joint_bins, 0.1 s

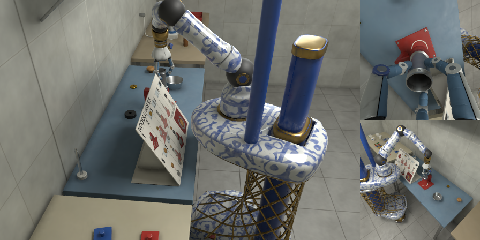R joints -30 47 -63 104 48 61 155, 501 -111 198, 0 0 -100, -89 46 0, 39, tips 0 -26 145, 23 4 145, -21 24 145. Torso joints 570. Base. Camera -319 1059 928, 43 -70 -58, -85 -52 -1

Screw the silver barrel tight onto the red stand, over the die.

128 128 128 128 128 128 128 43 128 124 131 134 127 132 125 134 132 128 128 128 128
